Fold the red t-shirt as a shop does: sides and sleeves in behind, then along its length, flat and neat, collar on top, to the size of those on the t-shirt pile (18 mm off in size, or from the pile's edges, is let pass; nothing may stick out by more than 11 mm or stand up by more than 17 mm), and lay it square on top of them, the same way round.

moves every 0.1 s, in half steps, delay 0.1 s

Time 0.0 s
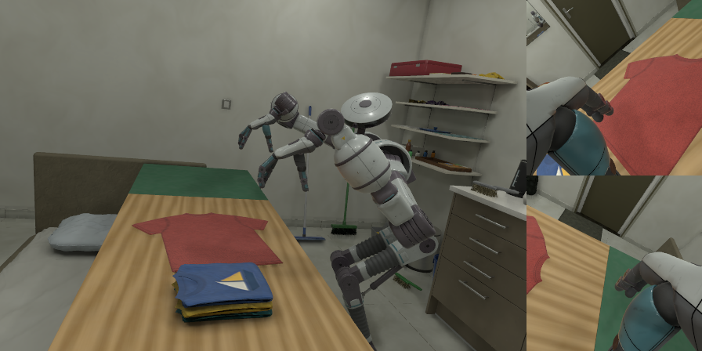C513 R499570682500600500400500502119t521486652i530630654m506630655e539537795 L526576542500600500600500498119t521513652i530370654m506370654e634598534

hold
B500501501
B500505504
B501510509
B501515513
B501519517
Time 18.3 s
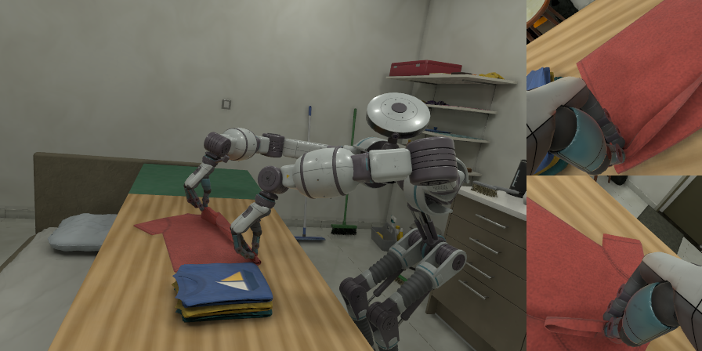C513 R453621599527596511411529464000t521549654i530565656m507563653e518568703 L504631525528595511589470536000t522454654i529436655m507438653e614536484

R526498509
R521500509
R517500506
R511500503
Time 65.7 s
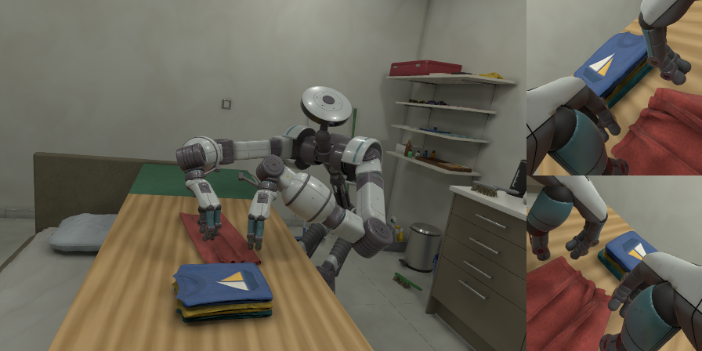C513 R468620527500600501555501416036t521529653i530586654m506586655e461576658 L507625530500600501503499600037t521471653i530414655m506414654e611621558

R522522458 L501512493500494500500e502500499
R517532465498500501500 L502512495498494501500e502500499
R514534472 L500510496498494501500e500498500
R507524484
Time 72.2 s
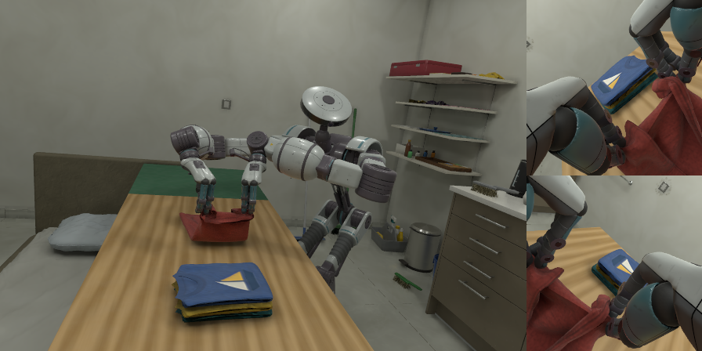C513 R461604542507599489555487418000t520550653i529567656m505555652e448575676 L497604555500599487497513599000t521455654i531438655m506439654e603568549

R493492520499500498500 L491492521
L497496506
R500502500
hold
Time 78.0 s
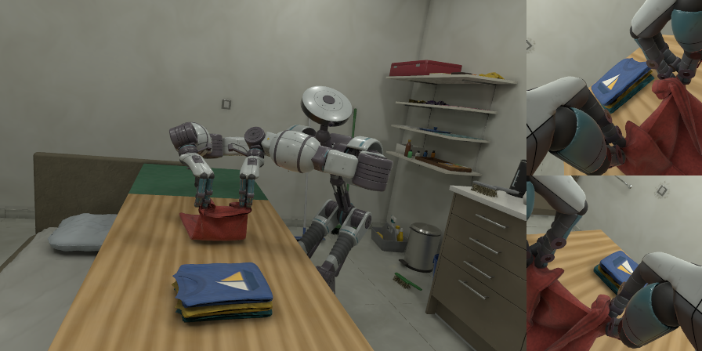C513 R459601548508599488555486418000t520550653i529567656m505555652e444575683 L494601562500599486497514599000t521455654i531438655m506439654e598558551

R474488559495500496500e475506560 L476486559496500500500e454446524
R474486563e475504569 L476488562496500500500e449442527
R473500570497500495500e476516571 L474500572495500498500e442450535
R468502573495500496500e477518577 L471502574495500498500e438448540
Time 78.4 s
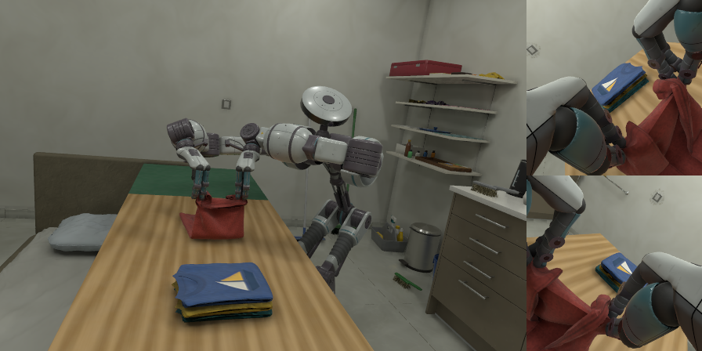C513 R454598560509598485555482418000t520550653i529567656m505555652e438576696 L489598574500598482497518598000t521455654i531438655m506439654e589547555

R467516576495500496500e478524584 L468514578495500498500e432444546
R469528580495500496500e482530586 L469528580495500498500e430442556
R470536577494500494500e487534586 L471536579493500499500e426440565
R469542575494500494500 L472540576493500499500e425440570
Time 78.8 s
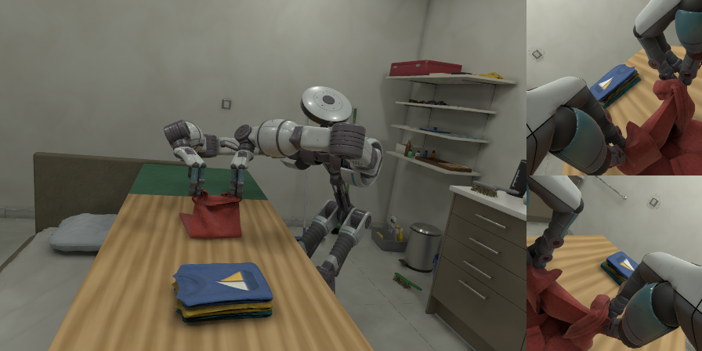C513 R448601575512598481554478419000t520550653i529567656m505555652e434581713 L483601589501597478497522597000t521455654i531438655m506439654e575536565

R473546570495498496500 L475544569493500499500e429446573
R475546565495498496500 L476546562495500498500e432468566
R477548557495500496500 L479546556496500500500e438502549
R479548551495500496500 L480546550496500500500e443524537
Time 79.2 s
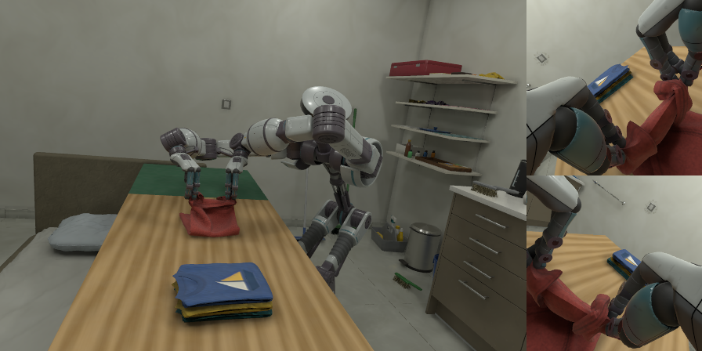C513 R442610589515596477554473420000t520550653i529567656m505555652e432588729 L477609604501596472497528596000t521455654i531438655m506439654e560526579

R481548543496500498500 L484548544496500500500e451528530
R485546538496500498500 L485546538496500500500e455526530
R488540532 L487540533496500500500
R490534527498500497500 L490534527
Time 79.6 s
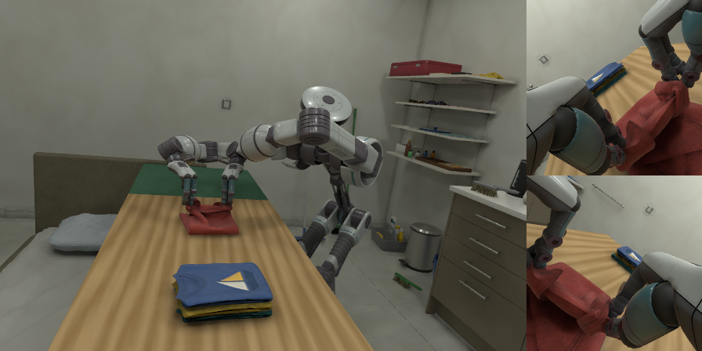C513 R438619599517595474553469421000t520550653i529567656m505555652e433593740 L474619613501595469497531595000t521455654i531438655m506439654e549531586

R495518512 L495518515
R498508504
L502500499
hold
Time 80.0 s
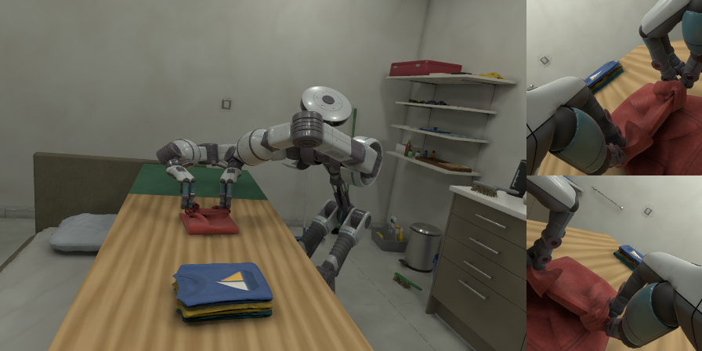C513 R437624602518594473552467421000t520550653i529567656m505555652e433596744 L472623617501595468497532595000t521455654i531438655m506439654e545534589

hold
hold
R500500500
hold
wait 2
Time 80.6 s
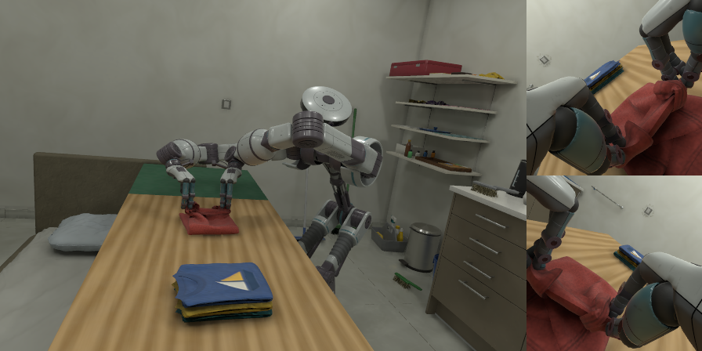C513 R437624602518595473552467421000t520550653i529567656m505555652e433596744 L472623617501595468497532595000t521455654i531438655m506439654e545534588

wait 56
R498504501 L499506503
R497510502 L497510506
R498516504 L494516510497500499500
R496520505497500499500 L492518514e484530504
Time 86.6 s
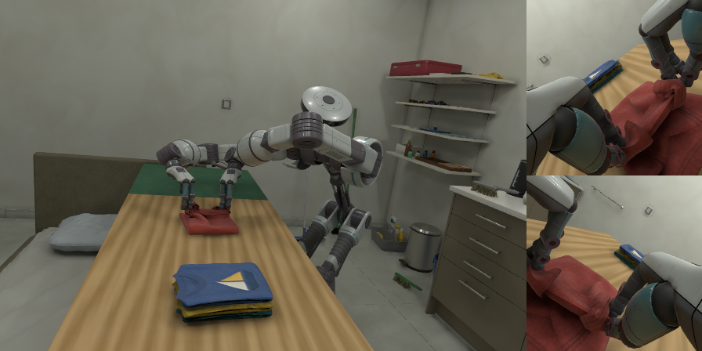C513 R436625602518595473552467421000t520550653i529567656m505555652e434596744 L472625617501595468497532595000t521455654i531438655m506439654e544535589

R496520505 L492520514e486540499
R495520503 L494520513498500501500e487540498
R496516500 L494516510e488534500
R497514502 L497514511e492532498
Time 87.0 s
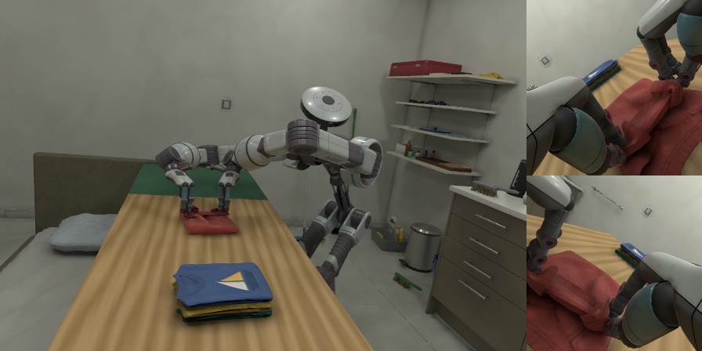C513 R436629603519594472552466422000t520550653i529567656m505555652e434598745 L470629620501594466497534594000t521455654i531438655m506439654e541541589

L497508506
L499506503
hold
hold
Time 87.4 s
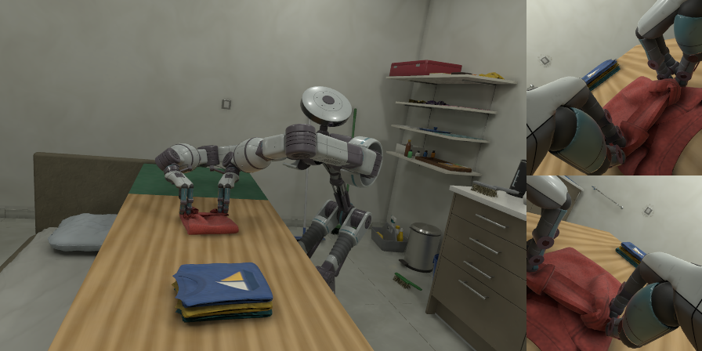C513 R435630603519594472552466422000t520550653i529567656m505555652e434599745 L470630621501594466497534594000t521455654i531438655m506439654e540546589

hold
hold
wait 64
R496502498
R494502497
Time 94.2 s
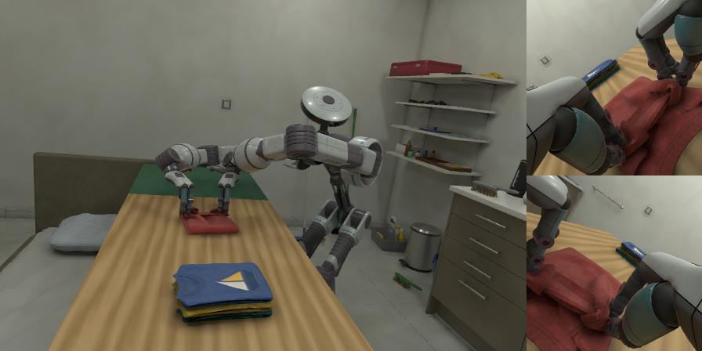C513 R435630603519594472552466422000t520550653i529567656m505555652e434599745 L470630621501594466497534594000t521455654i531438655m506439654e540546589

R491502496 L499502503
R488502495
R488502495 L499502503
R489502497
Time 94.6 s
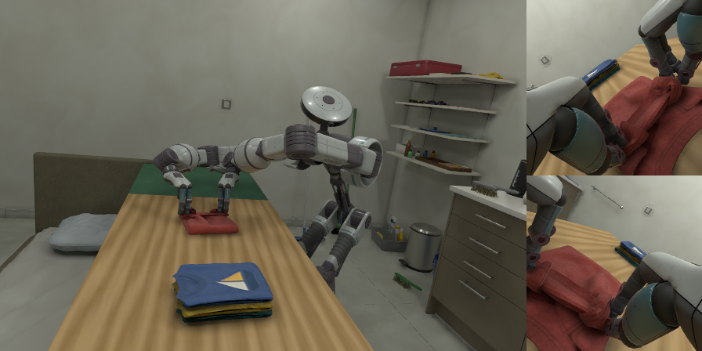C513 R434631602519594472552466422000t520550653i529567656m505555652e434599744 L470630621501594466497534594000t521455654i531438655m506439654e540546589

R495502498 L500502500
hold
hold
hold
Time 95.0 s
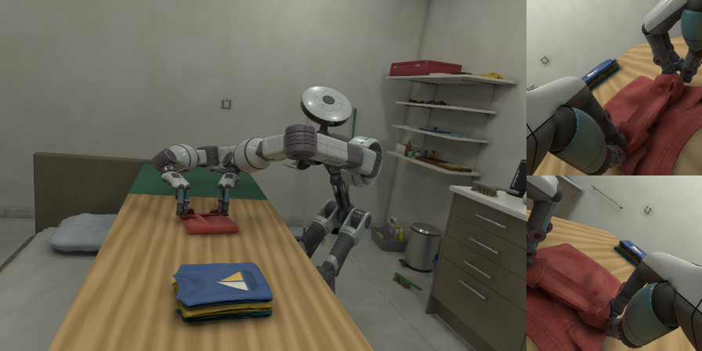C513 R432631602519594472552466422000t520550653i529567656m505555652e434599743 L470631621501594466497534594000t521455654i531438655m506439654e540546589

R499498503504500502500t505529487i500478490m502498498 L499498503504500500500t504467486i498520490m501507495
R498498505507500505500t503509495i501496497m501510501 L498498505509500500500t502486494i499502498m500493499
R499496507510500506500t502485500i501513499m499527504 L498496508512500500500t501510499i500481500m500483500e509492492
R498496508510500506500t502478501i501515499m498533505 L498496508512500500500t501520501i500476500m500480501e508480498
R498494508510500506500t501474501i500523500m500521501 L498496508512500500500t500524501i500476499m500482500e507476501
